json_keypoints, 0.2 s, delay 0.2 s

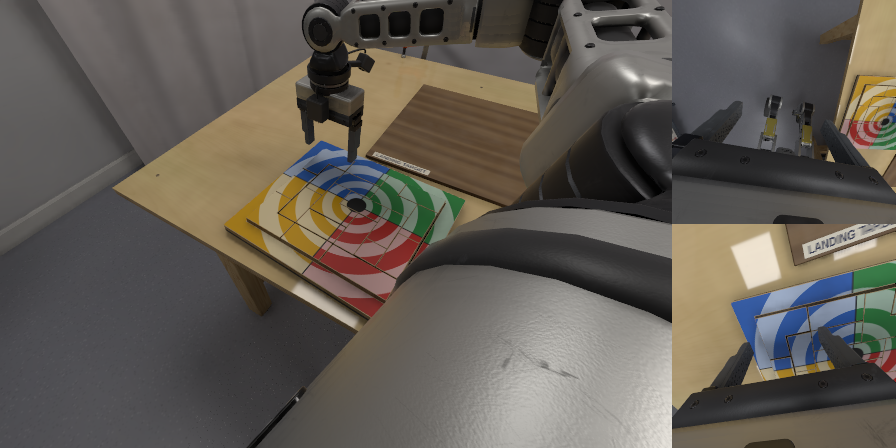R 436 -391 831, 0 0 -100, -98 -18 0, 91. L 388 111 1068, 0 0 -100, 0 -100 0, 110. Base. Head -46 52. Camera 93 -54 1188, 43 -45 -78, -72 -70 0
{"right": {"points": [435.9, -390.9, 950.7, 490.9, -381.0, 830.8, 381.5, -400.8, 830.6]}, "left": {"points": [387.7, 111.5, 1187.9, 387.8, 46.5, 1067.9, 387.7, 176.5, 1067.8]}, "base": [0.0, 0.0, 0.000], "head": [-0.798, 0.900]}

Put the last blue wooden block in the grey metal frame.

{"right": {"points": [438.9, -316.1, 1013.6, 493.6, -306.1, 893.6, 384.3, -326.1, 893.5]}, "left": {"points": [387.9, 111.6, 1187.8, 388.0, 46.6, 1067.8, 387.8, 176.6, 1067.7]}, "head": [-0.796, 0.899]}
